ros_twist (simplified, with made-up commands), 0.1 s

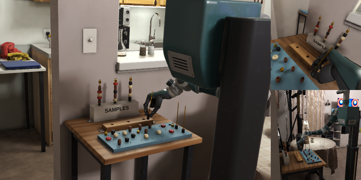R 551 -148 74, -1 36 -93, 91 38 14, 5, tips 15 36 125, 24 56 126, 6 57 125, -10 42 58, -22 41 52. Base. Camera -636 640 574, 83 -49 -26, -50 -86 5

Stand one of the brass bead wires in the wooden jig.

twist: {linear: {x: 0.069, y: 0.211, z: -0.004}, angular: {x: 0.01, y: -0.03, z: -0.37}}
gripper: {position: 0.000}
thumb: {thumb_x: 0.000, thumb_y: 0.000, thumb_z: 0.000}
index: {index_x: 0.000, index_y: 0.000, index_z: 0.000}
middle: {middle_x: 0.000, middle_y: 0.000, middle_z: 0.000}
ring: {ring_x: 0.000, ring_y: 0.000, ring_z: 0.000}
little: {little_x: 0.000, little_y: 0.000, little_z: 0.000}
cmd_vel: {linear: {x: 0.000, y: 0.000}, angular: {z: 0.00}}
